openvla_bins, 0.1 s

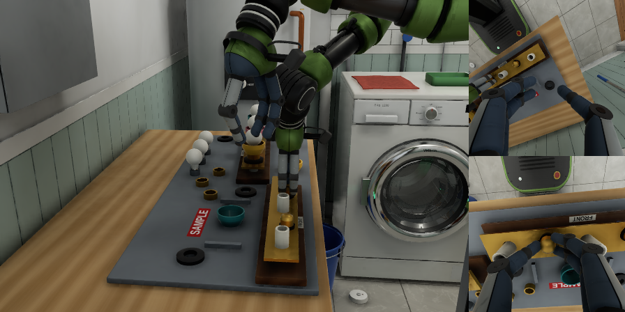R 115 64 1005, 1 95 32, -11 32 -94, 15, tips 0 -17 145, 12 15 146, -12 15 147. L 26 -38 714, 1 94 33, -67 25 -70, 33, tips 0 25 145, 12 -25 147, -12 -25 147. Base. Camera 470, -1 -94 -33

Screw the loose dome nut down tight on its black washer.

128 128 128 129 166 141 0 128 128 128 128 128 128 128 128 128 128 128 128 128 128 128 67 128 128 128 128 128 128 128 128 128 128 128 128
